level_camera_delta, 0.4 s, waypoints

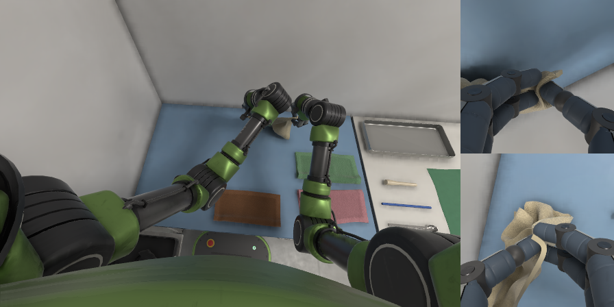R 264 665 500, 3 95 32, 36 29 -89, 0, tips 0 -5 141, 12 5 144, -12 7 144. L 93 686 528, 2 97 23, -75 -13 65, 0, tips 0 10 144, 12 -4 145, -12 -5 145. Base. Head 6 63. Camera 1612, 0 89 45, 100 0 0

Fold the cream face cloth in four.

R491486498502502501500t500520487i500483491m500482491 L479468490509474493500t500471482i500522488m500522487 B500500500 E501500
